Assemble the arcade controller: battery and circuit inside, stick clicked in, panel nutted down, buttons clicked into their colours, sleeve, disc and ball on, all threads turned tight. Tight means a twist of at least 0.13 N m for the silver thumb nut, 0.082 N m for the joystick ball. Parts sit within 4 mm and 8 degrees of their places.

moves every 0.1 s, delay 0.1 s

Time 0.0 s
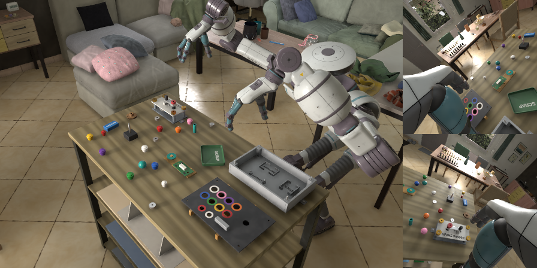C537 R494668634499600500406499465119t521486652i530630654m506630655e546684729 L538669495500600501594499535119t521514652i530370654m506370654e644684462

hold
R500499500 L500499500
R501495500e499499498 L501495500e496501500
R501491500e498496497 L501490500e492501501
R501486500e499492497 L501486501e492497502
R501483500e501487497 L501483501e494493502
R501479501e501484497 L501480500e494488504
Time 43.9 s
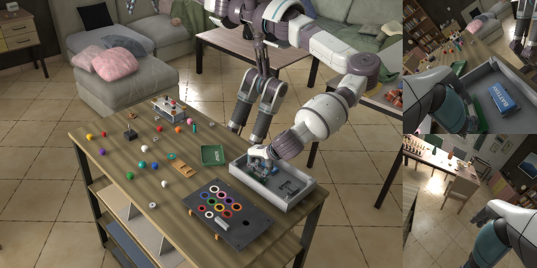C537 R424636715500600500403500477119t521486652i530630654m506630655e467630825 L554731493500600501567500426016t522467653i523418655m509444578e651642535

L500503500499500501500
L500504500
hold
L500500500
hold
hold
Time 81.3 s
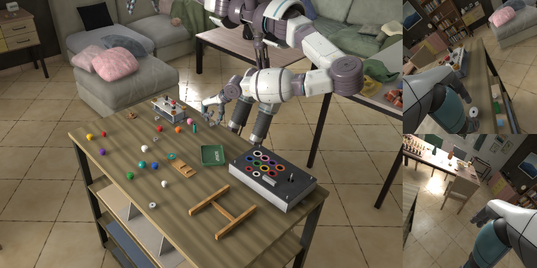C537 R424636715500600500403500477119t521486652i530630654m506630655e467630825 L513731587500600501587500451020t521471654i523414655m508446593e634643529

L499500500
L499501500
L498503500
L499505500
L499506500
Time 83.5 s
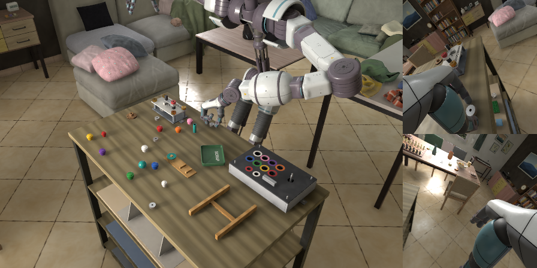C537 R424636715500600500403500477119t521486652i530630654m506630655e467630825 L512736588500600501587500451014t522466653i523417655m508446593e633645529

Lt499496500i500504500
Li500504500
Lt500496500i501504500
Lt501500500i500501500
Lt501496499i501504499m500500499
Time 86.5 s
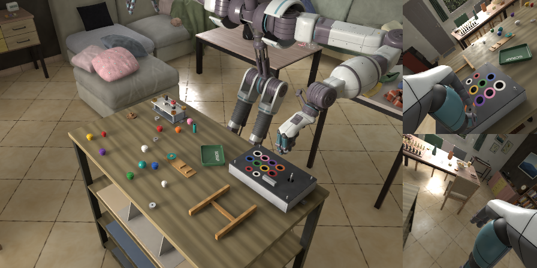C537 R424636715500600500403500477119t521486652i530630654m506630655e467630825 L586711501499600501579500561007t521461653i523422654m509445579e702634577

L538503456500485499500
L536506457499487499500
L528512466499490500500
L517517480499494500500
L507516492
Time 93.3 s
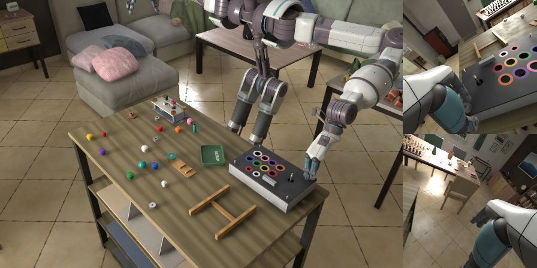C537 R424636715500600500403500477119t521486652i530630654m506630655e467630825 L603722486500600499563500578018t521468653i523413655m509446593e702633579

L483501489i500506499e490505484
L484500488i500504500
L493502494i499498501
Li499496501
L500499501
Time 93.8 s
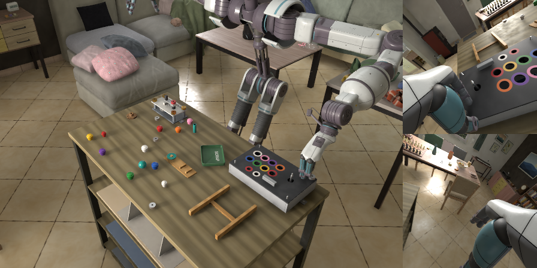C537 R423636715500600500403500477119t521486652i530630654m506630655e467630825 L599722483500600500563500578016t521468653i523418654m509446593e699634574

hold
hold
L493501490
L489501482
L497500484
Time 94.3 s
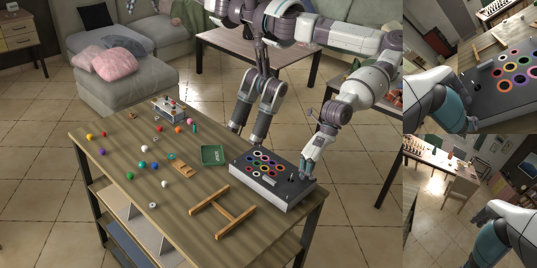C537 R424636715500600500403500477119t521486652i530630654m506630655e467630825 L597722481500600500563500578017t521468653i523416655m509446593e697634571

L510500494
L517499498
L517499496t496500500
L514499490t495499500
L509500486t494497500
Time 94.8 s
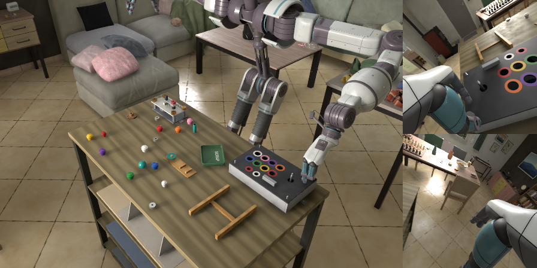C537 R424636716500600500403500477119t521486652i530630654m506630655e467630825 L601722478500600500563500578019t525471654i523416655m509446593e698634572

L503501483t495495499
L500501486t497493499e494504492
L508500498e502503503
L517499513t502494499e513501518
L522500524
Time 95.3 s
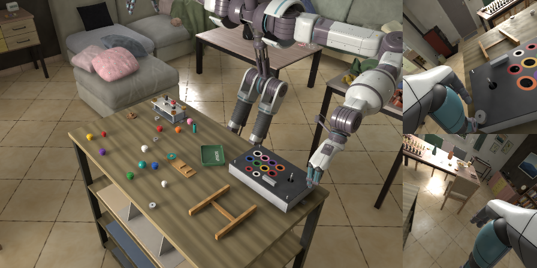C537 R423636715500600500403500477119t521486652i530630654m506630655e467630825 L605722473501600500563500578016t518467653i523416655m509446593e699634573

L517498524t503501500
L504500516
L490501506t502503501
L482501502
L482501505t500501500
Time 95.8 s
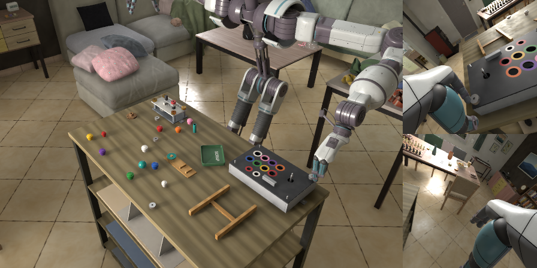C537 R424636715500600500403500477119t521486652i530630654m506630655e467630825 L609722481500600499562500578019t521468653i522411655m509446593e702633578

L488500510i501506499
L492499513i501506500
L497499515i501507499e504501506
L500500513i501508499e504503507
L492501501i501508498
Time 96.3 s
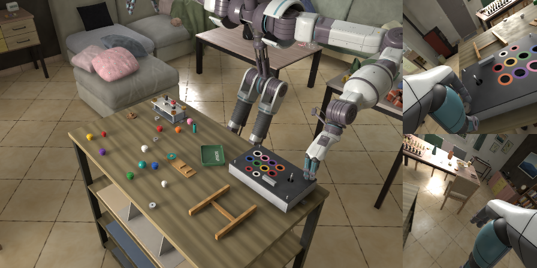C537 R424636715500600500403500477119t521486652i530630654m506630655e467630825 L603722486500600499563500578018t521468653i523413655m509446593e703633579

L482501487
L477499478
L482500477i499497501
L496500485i499496501
L510500494
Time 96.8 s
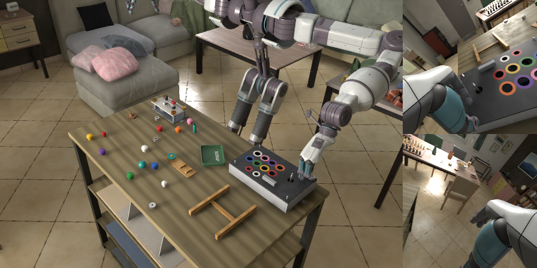C537 R423636715500600500403500477119t521486652i530630654m506630655e467630825 L596722479500600500563500578016t521468653i523418654m509446593e696634570

L518499498
L518500496e506503508
L514501491t495499500
L509501486t494497499
L503501484
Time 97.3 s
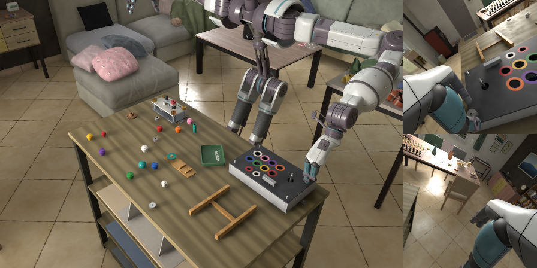C537 R424636716500600500403500477119t521486652i530630654m506630655e467630825 L603722477500600500563500578021t523473654i523416655m509446593e698634572

L500500485t497494499
L507500497t499493499
L513499510t501492499
L507500520
L493499521t503501500
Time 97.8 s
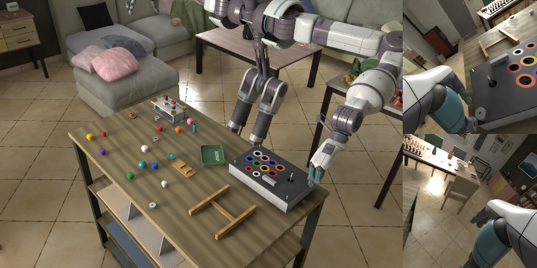C537 R423636715500600500403500477119t521486652i530630654m506630655e467630825 L606722475500600500563500578014t519466653i523416655m509446593e699634574

L489500513
L494501504t502503501
hold
hold
hold
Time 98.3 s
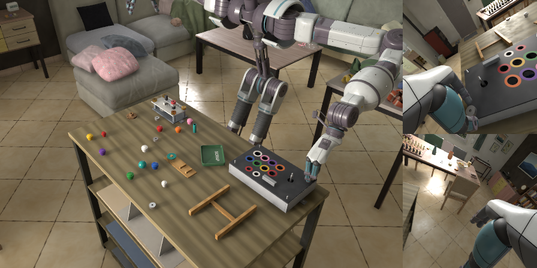C537 R423636715500600500403500477119t521486652i530630654m506630655e467630825 L603722479500600500563500578017t521468653i523416655m509446593e700633574

hold
hold
L500500501
hold
hold
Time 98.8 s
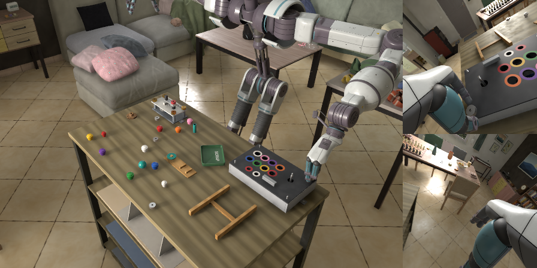C537 R424636715500600500403500477119t521486652i530630654m506630655e467630825 L603722480500600500563500578017t521468653i523416655m509446593e700633575

hold
L500500499t500495500i500503500
Lt500494500i500504500
Lt500494500i500504500
L500500499501501500500t500495500i501505500
Lt500500499i501505500
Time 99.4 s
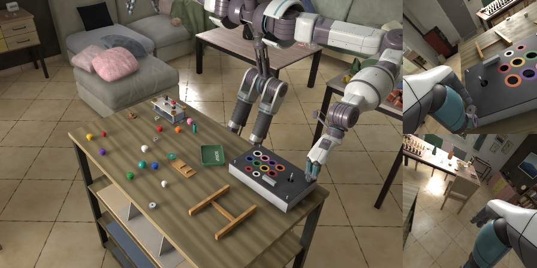C537 R424636715500600500403500477119t521486652i530630654m506630655e467630825 L603722480500600500563500578010t521463654i523420655m509446593e700633575

L500500500500501500500i501505500
L500500500500501500500t500492498i500505498m500500499
L500500500500503500500t502480495i502515495m500500497
L500500500500506500500t503470490i504525490m500501496e500504500
L500500500500510500500t503469489i505527489m500500496
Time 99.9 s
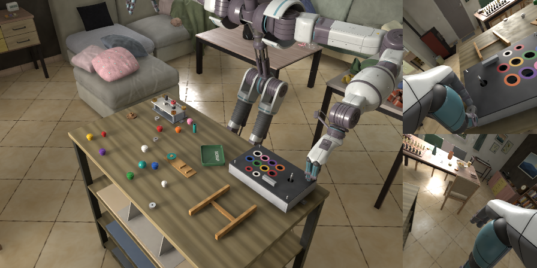C537 R424636715500600500403500477119t521486652i530630654m506630655e467630825 L604722479501600500567499574006t522461653i524423654m509446591e699633574

L500500500500514500500m500500496
L499500500500517500500i505528489m500500496
L499500500500518501500m500500496
L499500500500517501500m500500496
L499500499500513500500
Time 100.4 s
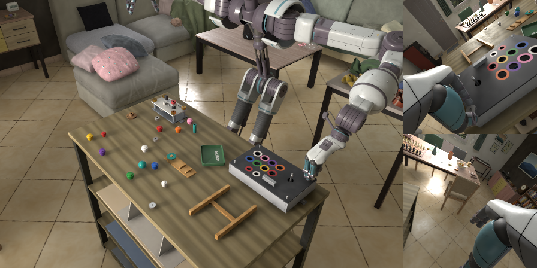C537 R424636715500600500403500477119t521486652i530630654m506630655e467630825 L604722479500600500584500554005t522460653i524423654m509446584e698635573

L499500500500509500500m500500496
L499501500500507500500
L499501500500507500500
L499500500500507500500m500499498
L499500500500507500500
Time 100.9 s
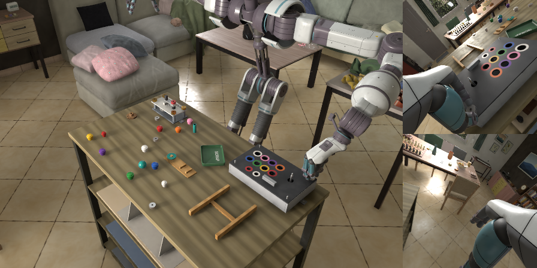C537 R424636715500600500403500477119t521486652i530630654m506630655e467630825 L604722479500600500591500542005t523460653i524423654m509446580e697636571

L499501500500510500500
L499500500500515500500
L499500500500518500500
L499500500501518500500
L499500500501512500500
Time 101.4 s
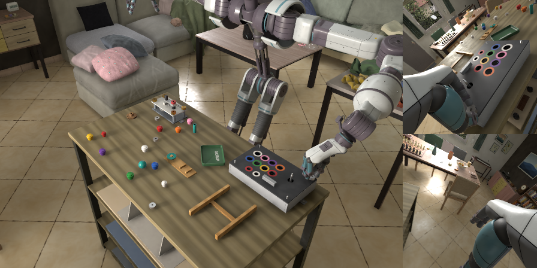C537 R424636715500600500403500477119t521486652i530630654m506630655e467630825 L604722479500600500598500520006t524460653i524423654m509445579e694637568

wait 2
Lt499471489m500499499
hold
Lt499485496i502515496
Lt501500500i500501500m500501501
Lt500501500i500499500
hold
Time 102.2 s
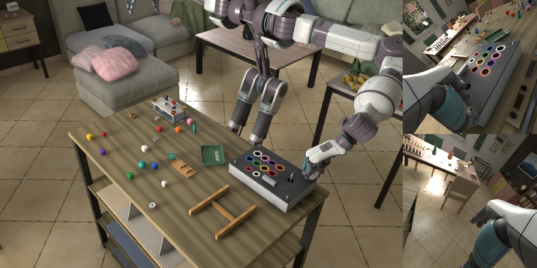C537 R424636715500600500403500477119t521486652i530630654m506630655e467630825 L603722479500600500599500515009t524463653i523422655m509445579e693638566

Lt500500499i500499500
Li500499500
Lt500504500i499495500
Lt498506500i499494500m500501506
Li499496500m500502509
Lt498503500m500500510
Lt499500500
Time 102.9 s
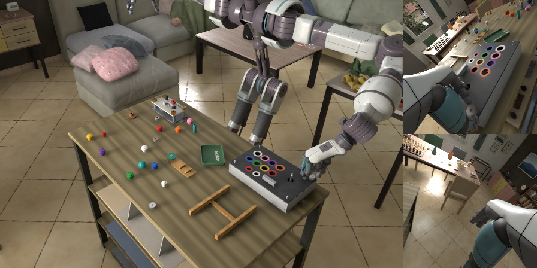C537 R424636715500600500403500477119t521486652i530630654m506630655e467630825 L603722479500600501599499515017t523469653i523416655m509447586e693638566

Lm499499504
L500499500t499499500m499500503
hold
hold
hold
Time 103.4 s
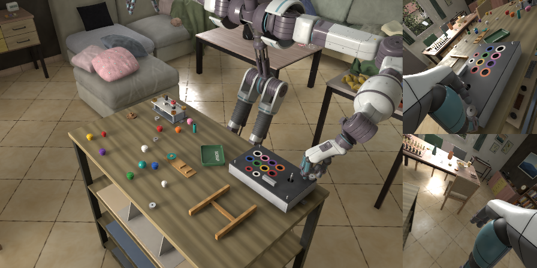C537 R424636715500600500403500477119t521486652i530630654m506630655e467630825 L603722479500600501599499515017t521468653i523416655m508446592e693638567

L501501500t500497500i501504500
L501502500t500496500i501506500
Lt500496500e501504501
L500501500500501501500t500496500i500506500
L500500500t500497500i501505500
Lt500501500i500503500
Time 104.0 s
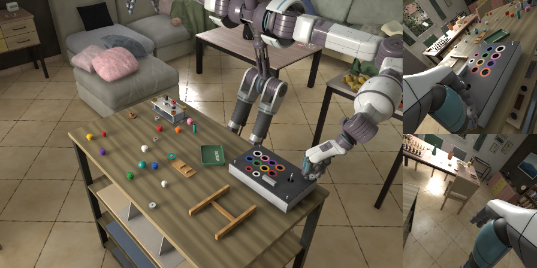C537 R424636715500600500403500477119t521486652i530630654m506630655e467629825 L603722479500600500599500514009t522463653i523422655m508446592e693639567

L500500500500501500500t501490497i502512496m500500499
L500500500500503500500t502478493i504523491m501500496
L500500500500506500500t503469488i506531486
L500500501500510500500t503470489i505530487m500500496
L501499500500514500500t504470489m500500496
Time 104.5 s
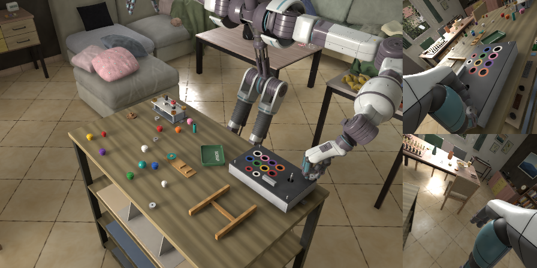C537 R424636715500600500403500477119t521486652i530630654m506630655e467630825 L603722479500600500600500506006t521461652i524424654m509446588e692639565

L500499500500516500500m500500496
L500500500500517499500i501530487m500500496
L500500501500518499500
L500500501500518500500t508471490m500500496
L500500499500518500500
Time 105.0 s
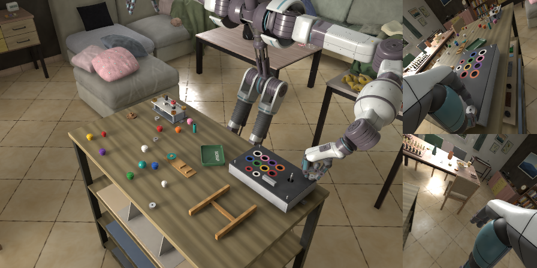C537 R424636715500600500403500477119t521486652i530630654m506630655e467630825 L603722479500600500597500477005t520461652i525424655m509446583e686638559

L500500499500518500500
L500500500500516499500m500499498
L501500500501510499500
hold
L501500500500501500500
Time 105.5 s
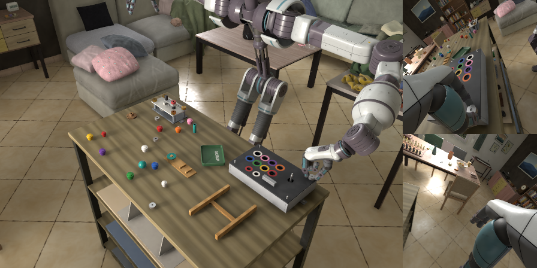C537 R423636715500600500403500477119t521486652i530630654m506630655e467630825 L603722479500600501590500457006t524461653i524424655m509445579e681637554

hold
hold
Lt501485496i503516495
Lt500501500i500501500
Li500499500
L501500501
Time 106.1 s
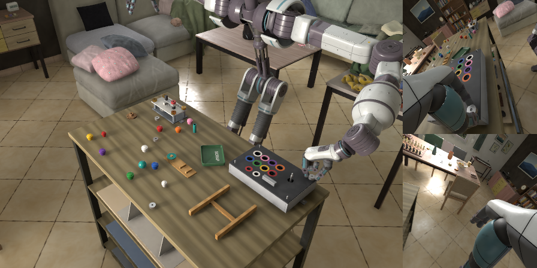C537 R424636715500600500403500477119t521486652i530630654m506630655e467630825 L603722479500600500590500457008t524462653i524423655m509445579e681637554

Lt500501500
Li500500499
Lt500505500i499496499m500500501
Lt499506500i499494499m500501506
Lt498504500m500500507
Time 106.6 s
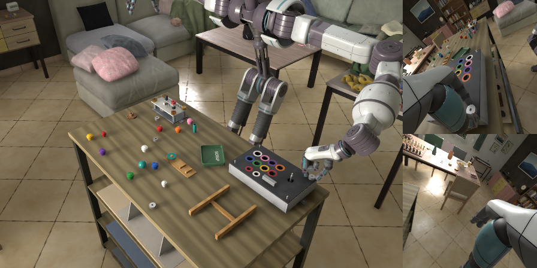C537 R424636715500600500403500477119t521486652i530630654m506630655e467630825 L604722479500600500590500457013t524465653i523419654m509445580e681637555

Lm500500508
Li500500501m500500503
Lm500500503
Lm500500503
L500499500
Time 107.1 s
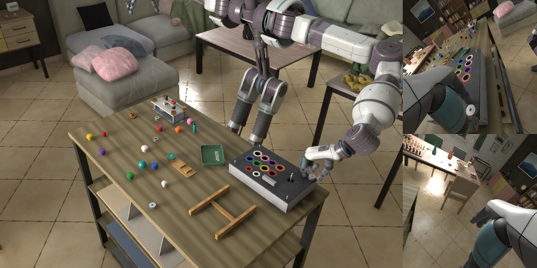C537 R424636715500600500403500477119t521486652i530630654m506630655e467630825 L604722479500600500590500457018t522468653i523415655m509446589e681637555

Lm500500503
hold
L500500500500499500500m500500502
L500500500500494500500
L500501500500487500500e510505510
L500500500500474500500
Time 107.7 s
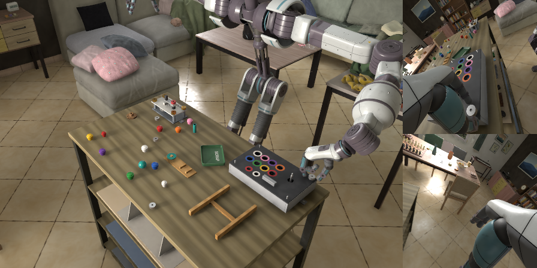C537 R424636715500600500403500477119t521486652i530630654m506630655e467630825 L603722479500600500592500462018t522468653i523415655m509446593e683637556

L500500501500463500500
L501499501500458500500
L501499501500460501500e525500529
L500499501499464501500
L499500500499466501500
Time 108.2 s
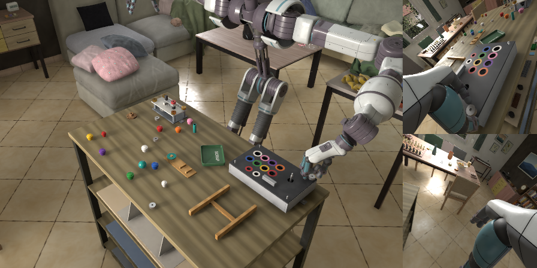C537 R424636715500600500403500477119t521486652i530630654m506630655e467630825 L604722479501600501597499522017t522468653i523416655m509446593e695638569

L499500501499468500500
L500500500500470500500e509491512
L500500501500471500500
L500500500499472500500e505498507
L499500500499480500500
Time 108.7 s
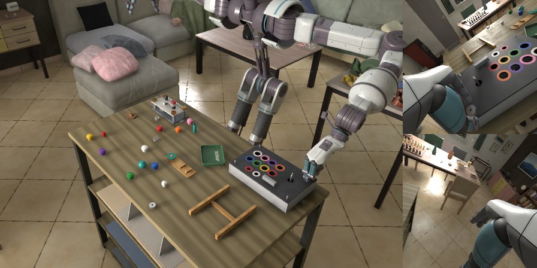C537 R424636715500600500403500477119t521486652i530630654m506630655e467630825 L603722480500600501572499569017t522468653i523416655m509446593e699634574

hold
hold
hold
hold
Lt499498500i500504500
L500501501499500500500t499496500i500506500
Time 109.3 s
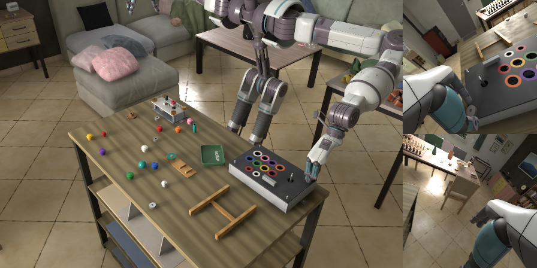C537 R424636715500600500403500477119t521486652i530630654m506630655e467630825 L603722479500600501563500577017t522468653i523416655m509446593e700634574

Li501506500
Lt500496500i501507500
L500500500500501500500t500496500i500504500
Lt500501500
L501500500500502500500t501489497i502514496m500500498
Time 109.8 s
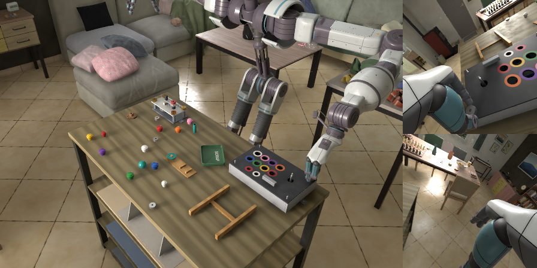C537 R424636715500600500403500477119t521486652i530630654m506630655e467630825 L603722480500600500564500577010t521464653i523422656m509446593e700634575

L501500500500503500500t503476492i505526490m500501496
L501500500500506500500t504466487i507535484
L500500500500510500500m500500496
L500500500500513500500m500500496
L501500500500516500500m500500496
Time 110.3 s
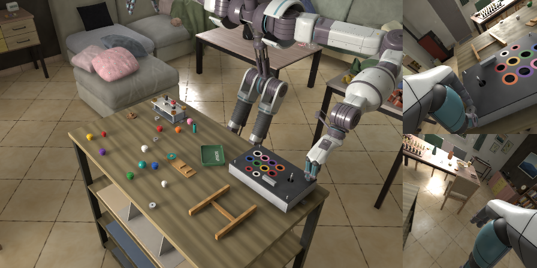C537 R424636715500600500403500477119t521486652i530630654m506630655e467630825 L603722480500600500572500570006t522462652i524425655m509446588e699634574

L501500500500517500500m500500496e497508496
L500500500501518500500
L500500501501518500500t501468488i507534485m500500496
L500500501500518500500t499472490i506531487m500500496
L500500501500518500500t499469488i507534485
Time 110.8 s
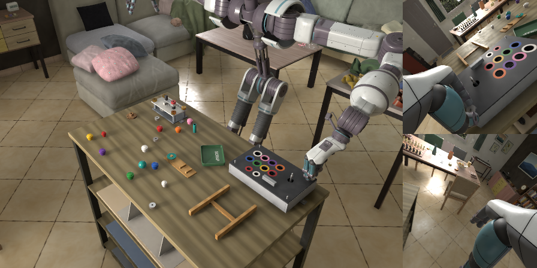C537 R424636715500600500403500477119t521486652i530630654m506630655e467630825 L603722479500600500589500546006t525461652i524424655m509446582e697637572

L500499501500517500500m500499498
L500499500500511500500t498469488m500498498
hold
hold
hold
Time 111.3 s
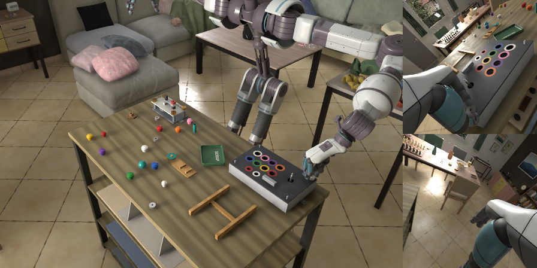C537 R424636715500600500403500477119t521486652i530630654m506630655e467630825 L603722479500600499596500529007t525461652i524424655m509444578e696638570

Lt498484495i503518494
Lt501500500i500501500
L501499501t500501500i500499500
hold
Lt499500500i500500499
Lt499501500
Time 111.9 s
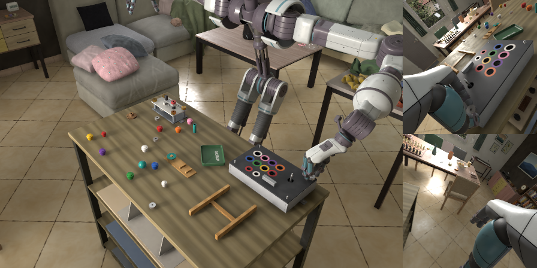C537 R424636715500600500403500477119t521486652i530630654m506630655e467630825 L604722479500600499596500529010t526463653i523421655m509444578e696638570

Lt499505500i499497499m500500501
Lt498506500i499493499m500500502
Lt497505501i499493500m500502509
Lt497501500i499497500m500501510
Lt498500500m500502509
Li500501500m499500506
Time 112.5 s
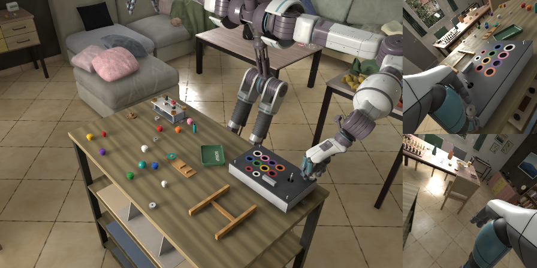C537 R424636715500600500403500477119t521486652i530630654m506630655e467630825 L604722479500600499596500529018t522468653i522415655m509446589e696638570

Li500501500m499500503
Lm500499503
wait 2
L499500500501500500500t499498500i500502500
L498500499t499496500i500504500
hold
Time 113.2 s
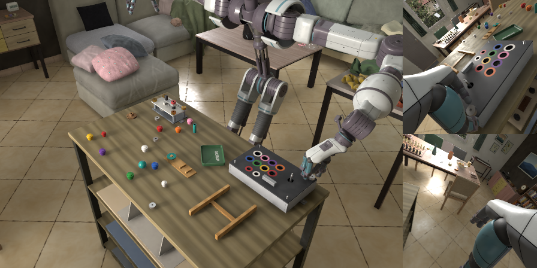C537 R424636715500600500403500477119t521486652i530630654m506630655e467630825 L603722480500600500596500529016t522467653i523416655m509445593e696638569

Lt500497500i501504500
L501500500500501500500t500500501i500504500
Lt500502500i500504500
L500500500500502500500i500504500
L500500500500503500500i500504500
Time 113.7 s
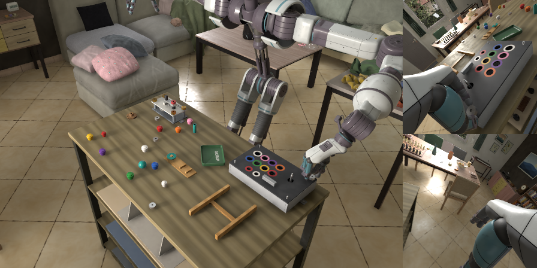C537 R424636715500600500403500477119t521486652i530630654m506630655e467630825 L603722479500600500596500528012t521466653i523422655m509445593e695638569

L500500500500506500500t501494499i501504499m500500499
L500500500500509500500t501482496i502514495m500500497
L500501500501513500500t503470490i505526489m500501496
L500500500501516500500t504464486i507534484m500500496
L500501500500517500500m500500496
